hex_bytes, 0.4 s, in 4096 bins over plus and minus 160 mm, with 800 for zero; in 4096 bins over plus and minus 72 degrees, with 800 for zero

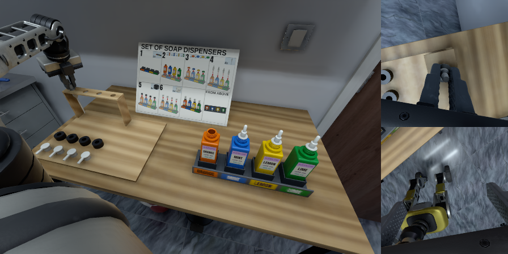R 331 25 5, 0 100 0, 80 0 -60, 110. L -464 305 583, -27 94 21, 62 1 78, 13. Base. Head 37 42. Camera 469, 0 67 74, 100 0 0

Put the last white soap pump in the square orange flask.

80080080080080080000092A7FC4CB800800800FFF800800800800800
